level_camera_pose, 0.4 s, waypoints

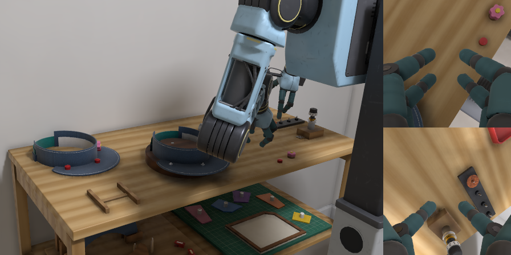R 326 444 1492, -18 94 28, -5 -29 96, 112, tips 19 -89 118, 19 88 118, -19 23 131, -19 -23 131. L 220 474 1246, 15 85 51, 92 7 -39, 27, tips 18 22 131, 19 -21 131, -19 -22 131, -19 22 131. Base. Camera 1365, 2 34 94, 100 -5 0
R582611623482594528495471596112t500500500i500500500m500500500r500500500 L555618561515585551592507461027t500500500i500500500m500500500r500500500 B500500500

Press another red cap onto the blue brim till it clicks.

R595610637486593534495465593112m500500499 L577630570526578557591500459027
